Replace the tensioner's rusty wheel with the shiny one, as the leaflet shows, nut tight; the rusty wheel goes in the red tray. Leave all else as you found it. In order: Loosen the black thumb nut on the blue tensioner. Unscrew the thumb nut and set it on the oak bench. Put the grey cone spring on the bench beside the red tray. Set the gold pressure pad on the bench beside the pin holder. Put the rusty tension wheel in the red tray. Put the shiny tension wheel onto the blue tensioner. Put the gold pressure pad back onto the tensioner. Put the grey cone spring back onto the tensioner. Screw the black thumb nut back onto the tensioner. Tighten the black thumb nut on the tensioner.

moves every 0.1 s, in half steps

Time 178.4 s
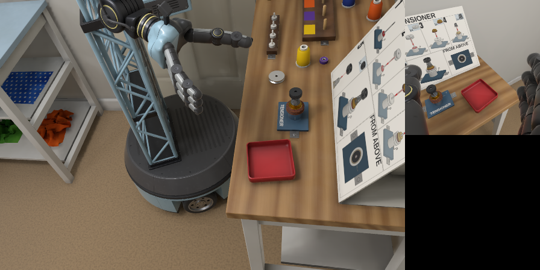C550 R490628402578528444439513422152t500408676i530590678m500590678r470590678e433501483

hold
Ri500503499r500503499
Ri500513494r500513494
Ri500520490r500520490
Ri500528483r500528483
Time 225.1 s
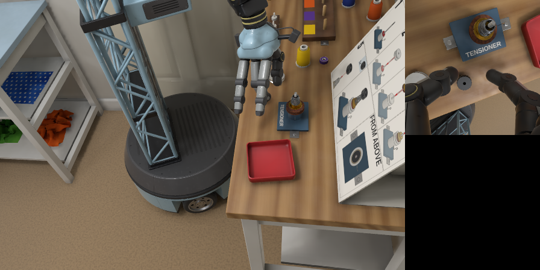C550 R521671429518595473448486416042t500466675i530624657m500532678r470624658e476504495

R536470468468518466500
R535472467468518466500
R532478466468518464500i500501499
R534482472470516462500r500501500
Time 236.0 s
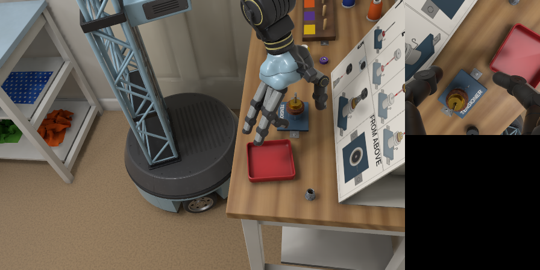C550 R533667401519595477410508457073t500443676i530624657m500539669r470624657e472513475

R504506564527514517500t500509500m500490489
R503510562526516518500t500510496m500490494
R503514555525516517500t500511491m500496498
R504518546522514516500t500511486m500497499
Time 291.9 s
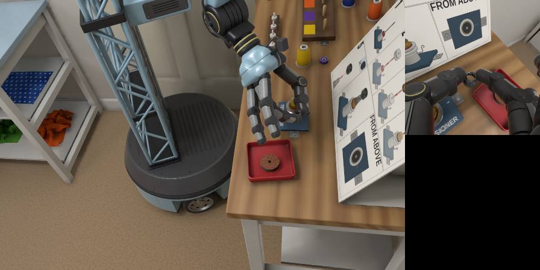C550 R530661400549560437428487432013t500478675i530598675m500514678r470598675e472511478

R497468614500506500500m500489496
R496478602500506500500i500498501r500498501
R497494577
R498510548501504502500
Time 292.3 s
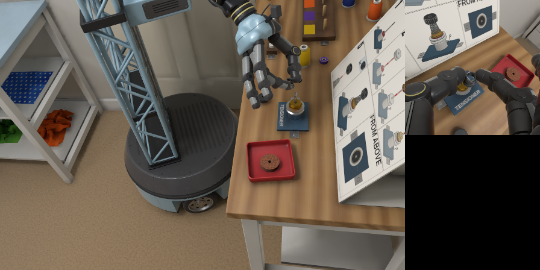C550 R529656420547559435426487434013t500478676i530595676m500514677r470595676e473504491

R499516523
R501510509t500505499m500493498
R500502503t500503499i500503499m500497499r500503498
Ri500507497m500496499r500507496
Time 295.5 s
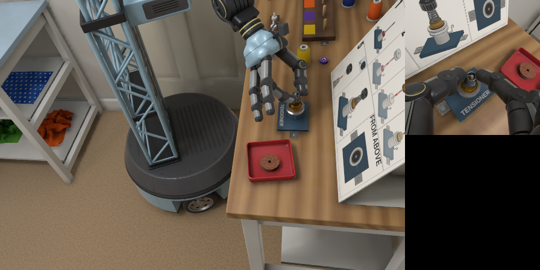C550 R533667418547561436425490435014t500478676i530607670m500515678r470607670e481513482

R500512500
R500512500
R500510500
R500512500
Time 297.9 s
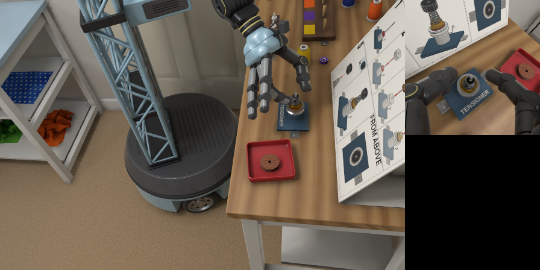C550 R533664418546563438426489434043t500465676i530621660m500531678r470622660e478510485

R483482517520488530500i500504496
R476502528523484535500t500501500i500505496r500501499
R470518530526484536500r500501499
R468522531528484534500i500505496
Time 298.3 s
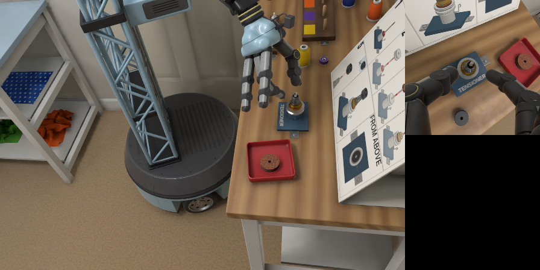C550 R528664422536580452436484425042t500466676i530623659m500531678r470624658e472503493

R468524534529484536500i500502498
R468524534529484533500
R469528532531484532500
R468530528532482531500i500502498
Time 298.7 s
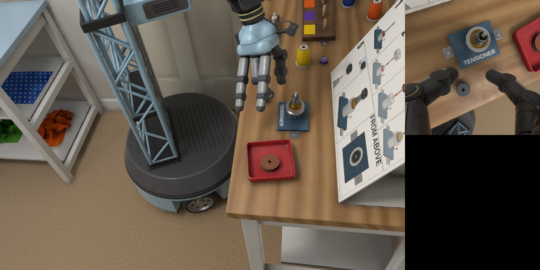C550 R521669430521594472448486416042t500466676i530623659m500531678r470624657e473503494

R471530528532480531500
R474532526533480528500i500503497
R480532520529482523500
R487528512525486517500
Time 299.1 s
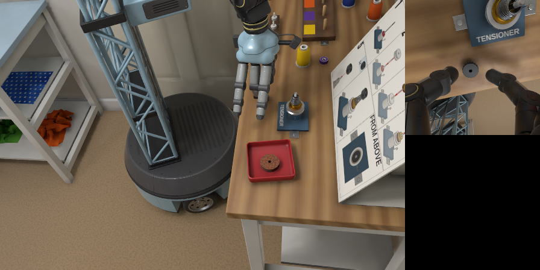C550 R515675435504600494462496408042t500466676i530622659m500531678r470624657e475507487

R494518505514492509500
R498508504
hold
hold
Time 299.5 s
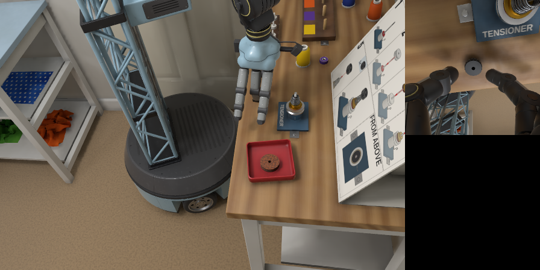C550 R514678436500600500465500406042t500466676i530622659m500531678r470624657e476510483

hold
R500502500
R500506500
R500510500
R500512497
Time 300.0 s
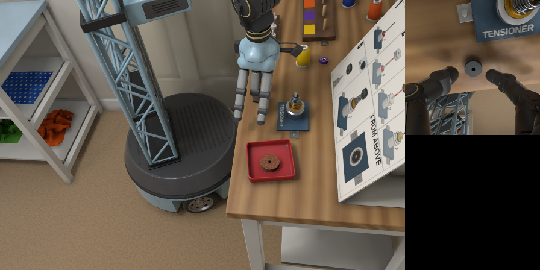C550 R514679436500600500465500406042t500466676i530622659m500531678r470624657e477510483

R499512498
R500512500
R500512500
R500510500
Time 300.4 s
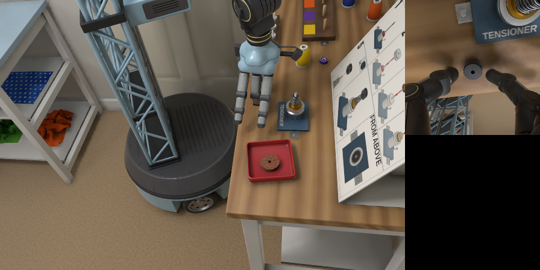C550 R514681436500600500465500406042t500466676i530622659m500531678r470624657e478512481

R500510500
R500510500
R500512500
R500512500
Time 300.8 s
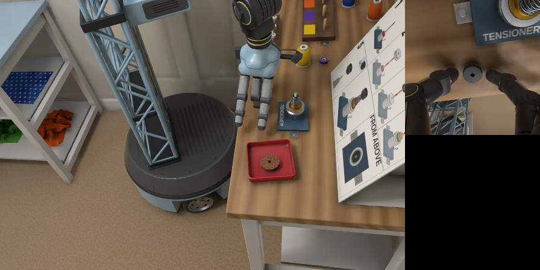C550 R514683436500600500465500406042t500466676i530622659m500531678r470624657e479513480

R498512501
R500500500
hold
R500500500
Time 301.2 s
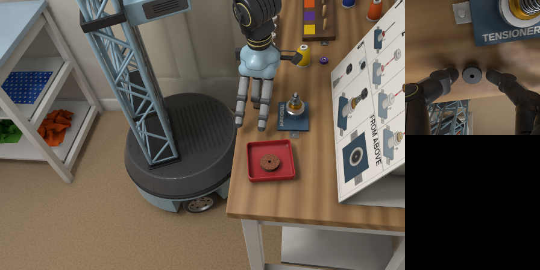C550 R514684435500600500465500406042t500466676i530622659m500531678r470624657e479513479

hold
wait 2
Rt500501500i500502498m500499500
R500498500t500505500m500495500
hold
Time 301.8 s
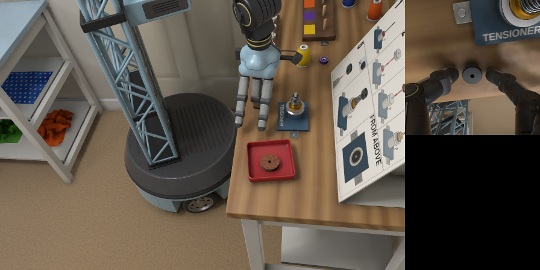C550 R514684436500600500465500406040t500467676i530622660m500530678r470624657e479513480

Rt500505500i500503497m500495500
Rt500505500m500495500
Rt500505500m500495500
Rt500505500m500495500
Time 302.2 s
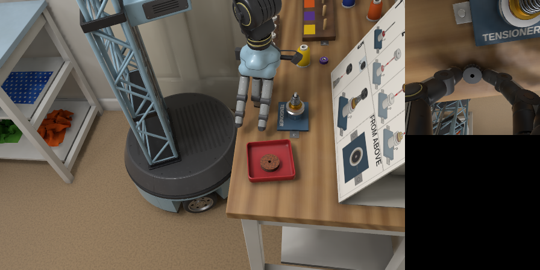C550 R514684435500600500465500406029t500473676i530621660m500525678r470624657e479513480

Rt500502499m500496498
Rt500505498i500501499m500490496r500495504
R500498500500498500500t500509496i500496503m500485494r500493506
R492488503500488500500i500493505r500492506
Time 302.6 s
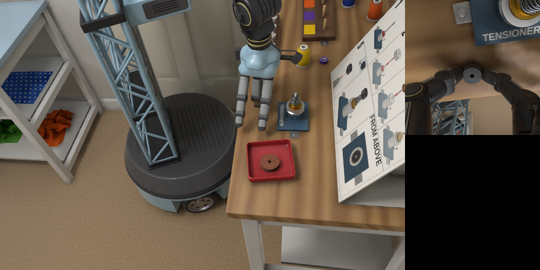C550 R514684435500600500465500406027t500474676i530618663m500523677r470621660e479513480

R481476504500474500500t500510497i500493505r500492506
R460464507500448500500i500496503r500492506
R443458507500424500500i500499500r500492505
R433458510500412500500i500501499r500492505
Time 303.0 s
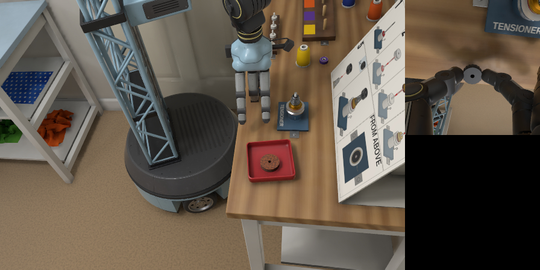C550 R507677437500600500498500400026t500474675i530607671m500523677r470611668e469508481

R431460511500412500500i500501499r500492505
R434460511501414502500r500492505
R435460510501414502500r500492505
R441462508501416502500r500493504e428478520
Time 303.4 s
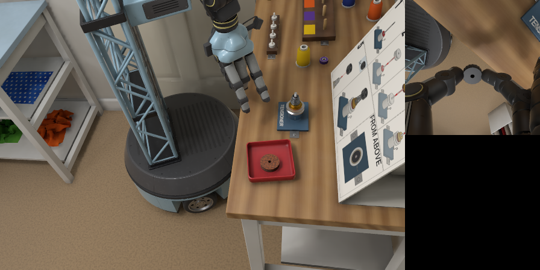C550 R494669439500600500556500417026t500474675i530603673m500523677r470601674e453502485

R446466507501416502500e433480520
R454468501501416502500
R462470498500416500500
R471472494500414500500
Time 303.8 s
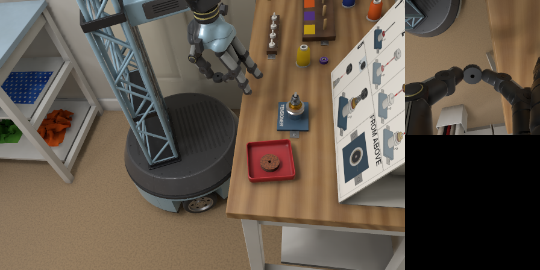C550 R484662439500600500593500463026t500474675i530603673m500523677r470597676e441498490

R482474489500412500500
R496478481501408502500
R514484472501408502500e472510476
R532490466500408500500e486516463
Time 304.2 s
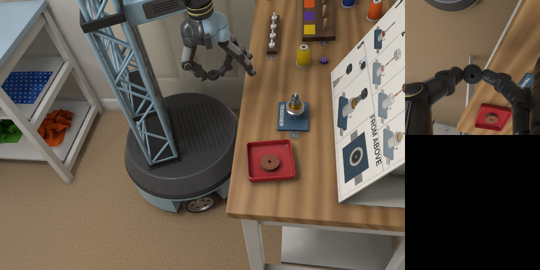C550 R483658436500600500597500526026t500474675i530603673m500523677r470597676e435498489

R552496462500410500500e504518458
R564500466500412500500e511524450
R574502468498410501500e505530442
R573500471499410498500e501532440
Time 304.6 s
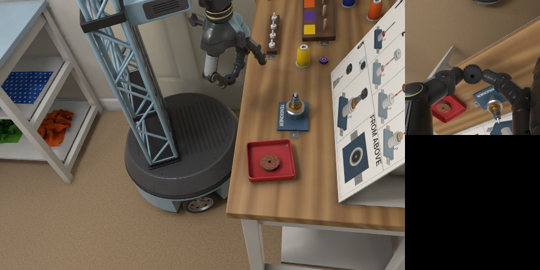C550 R495658429499600500563500578026t500474675i530603673m500523677r470597676e435503479

R576498474499408498500e500534438
R578500478499408498500
R579500479499408498500
R579500482500408500500
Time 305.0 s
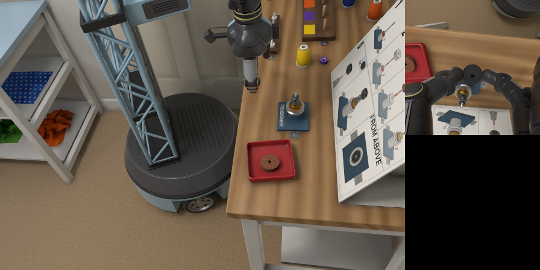C550 R510657424500600500503500600026t500474675i530603673m500523677r470597676e436510466

R580500484500408500500
R581500485499408498500
R579500487499408498500e511556437
R573500488499414498500
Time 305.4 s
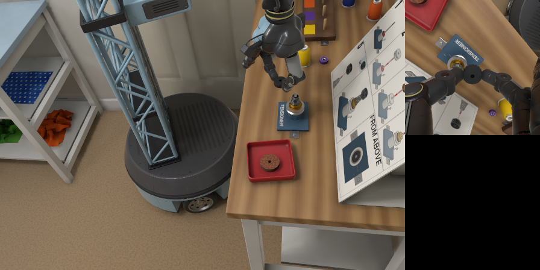C550 R527657421500600500441500581026t500474675i530603673m500523677r470597676e438521453

R557500490499432498500
R540500493499454498500
R520498497499478498500
R507500500
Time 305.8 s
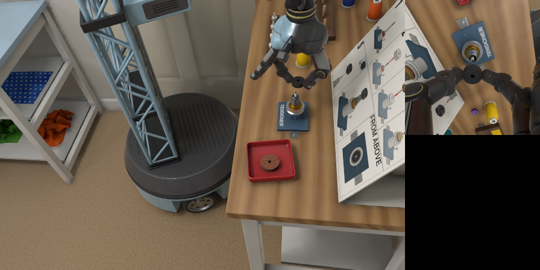C550 R536657420500600500416500555026t500474675i530603673m500523677r470597676e441527447

hold
hold
hold
R496502498
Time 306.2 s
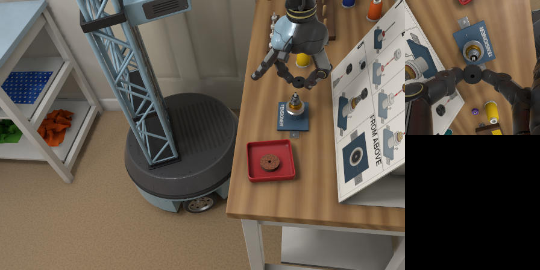C550 R536657419500600500417500555026t500474675i530603673m500523677r470597676e441527447

R494504495
R492504493
R494504492
R494506492
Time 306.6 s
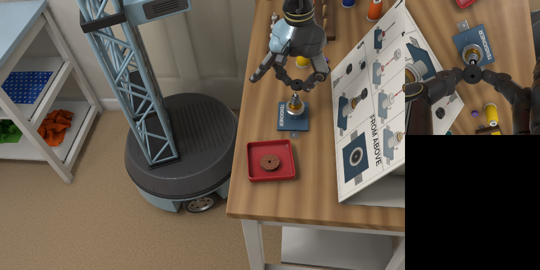C550 R534658418500600500417500555026t500474675i530603673m500523677r470597676e440528446

R494506492
R495508494
R498508497
R499510498
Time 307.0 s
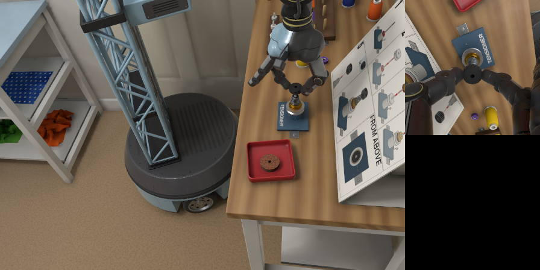C550 R533660417500600500417500555026t500474675i530603673m500523677r470597676e439529445

R500512500
R498512501
R498512501
R500510500
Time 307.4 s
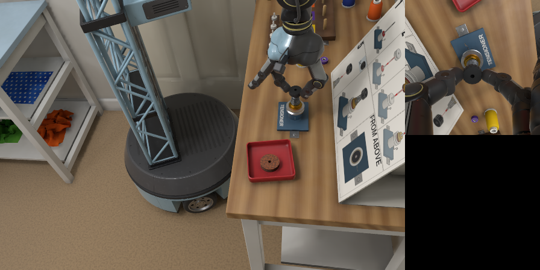C550 R533663417500600500417500555026t500474675i530603673m500523677r470597676e440530445

R500512500
hold
R500500500
hold
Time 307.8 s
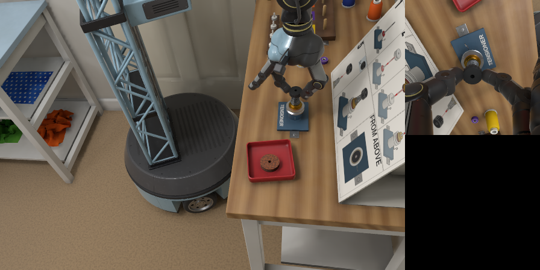C550 R533663417500600500417500555026t500474675i530603673m500523677r470597676e440530444

hold
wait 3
R500500500500506500500
R500500500500538500500
R500502500500576500500
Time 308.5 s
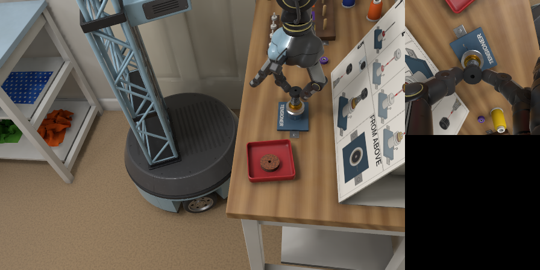C550 R533663417500600500427500568026t500474675i530603673m500524677r470597676e441529445

R500500500500598500500
R500500500500604500500
R500500500500604500500e536474533
R500500500500602500500
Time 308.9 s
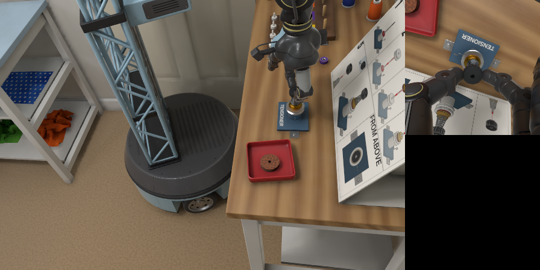C550 R533663417500600500491500600026t500474675i530603673m500524677r470597676e449523453

R500500500500602500500
R500500500500602500500
R500500500501602502500
R500500500501604502500e536486528
